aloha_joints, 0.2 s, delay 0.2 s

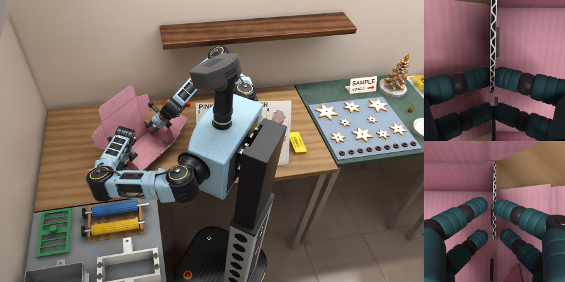R joints 92 50 -118 123 -141 67 7, 485 -186 72, 55 -7 -83, -12 -99 0, 5, tips 19 -14 131, 19 7 126, -19 14 132, -19 -15 131. L joints 77 24 -99 92 -115 71 -24, 496 45 32, 21 -3 -98, -15 -99 0, 0, tips 19 5 109, 19 -9 109, -19 -8 109, -19 7 108. Torso joints 751. Base. Camera -310 832 1351, 29 -61 -73, -89 -46 3
[1.340, 0.414, -1.726, 1.607, -2.002, 1.238, -0.422, 0.00, 0.019, 0.005, 0.109, 0.019, -0.009, 0.109, -0.019, -0.008, 0.109, -0.019, 0.007, 0.108, 1.605, 0.878, -2.067, 2.146, -2.460, 1.167, 0.124, 0.04, 0.019, -0.014, 0.131, 0.019, 0.007, 0.126, -0.019, 0.014, 0.132, -0.019, -0.015, 0.131, 0.751, 0.000, 0.000, 0.000]

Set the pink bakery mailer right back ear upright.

[1.341, 0.415, -1.726, 1.609, -2.001, 1.239, -0.421, 0.00, 0.019, 0.002, 0.106, 0.019, -0.002, 0.104, -0.019, -0.003, 0.105, -0.019, 0.002, 0.104, 1.644, 0.898, -2.045, 2.172, -2.403, 1.188, 0.087, 0.55, 0.019, -0.043, 0.128, 0.019, 0.040, 0.126, -0.019, 0.042, 0.127, -0.019, -0.042, 0.127, 0.751, 0.000, 0.000, 0.000]
